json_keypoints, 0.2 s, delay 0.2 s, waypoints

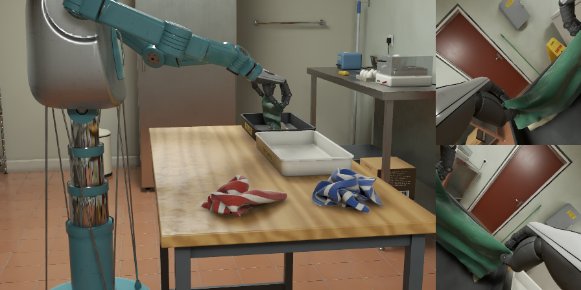R 669 -134 124, 26 0 -97, 96 6 26, 0, tips 16 43 122, 22 57 125, 4 55 124. L 670 105 125, 26 0 -97, -96 8 -26, 0, tips 16 -43 122, 20 -59 125, 4 -56 123. Base. Camera 198 -2192 437, 12 97 -21, 99 -13 -1
{"right": {"points": [638.6, -133.6, 240.2, 659.8, -134.2, 121.6, 679.1, -133.0, 126.8], "thumb": [16.4, 43.0, 122.4], "index": [22.0, 57.2, 125.2], "middle": [4.3, 54.9, 124.1]}, "left": {"points": [638.5, 105.3, 240.5, 659.9, 105.6, 122.0, 679.1, 104.0, 127.1], "thumb": [15.8, -43.4, 121.8], "index": [20.2, -58.8, 124.6], "middle": [3.9, -56.2, 123.3]}, "base": [0.0, 0.0, 0.000]}

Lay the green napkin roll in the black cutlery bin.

{"right": {"points": [646.3, -132.1, 208.7, 670.1, -132.8, 90.6, 689.6, -131.4, 96.3], "thumb": [16.6, 54.2, 118.0], "index": [20.7, 46.0, 121.0], "middle": [4.5, 52.0, 122.8]}, "left": {"points": [645.5, 105.0, 209.9, 669.1, 106.2, 91.8, 688.2, 104.8, 97.3], "thumb": [17.2, -52.0, 118.3], "index": [19.9, -48.4, 120.5], "middle": [4.1, -55.4, 123.3]}, "base": [-0.2, 0.0, 0.000]}
